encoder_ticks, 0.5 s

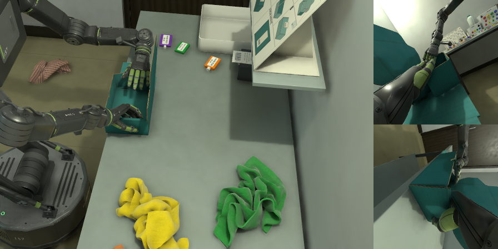R joints 92 45 -126 105 1 -11 30, 535 -124 834, 70 1 -71, -2 100 0, 4, tips 12 37 123, 21 56 124, 5 56 124, -13 56 121, -29 56 109. L joints 33 17 -13 63 93 -90 -76, 490 105 811, -12 -56 -82, -10 83 -55, 29, tips 54 -104 74, 27 -143 97, 4 -153 102, -18 -144 98, -40 -122 86. Torso joints 394. Base. Camera 746 -1184 2028, -2 68 -74, 100 7 4
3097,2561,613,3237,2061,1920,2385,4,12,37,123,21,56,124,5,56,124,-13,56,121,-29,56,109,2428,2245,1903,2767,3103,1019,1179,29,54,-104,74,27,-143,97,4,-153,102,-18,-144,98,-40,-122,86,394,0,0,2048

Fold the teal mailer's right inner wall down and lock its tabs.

3015,2568,672,3229,2000,1882,2372,0,16,52,118,20,51,122,4,54,123,-12,55,121,-27,55,109,2432,2243,1899,2752,3100,1017,1180,30,57,-103,74,26,-143,97,4,-153,102,-18,-144,98,-41,-123,86,394,0,0,2048
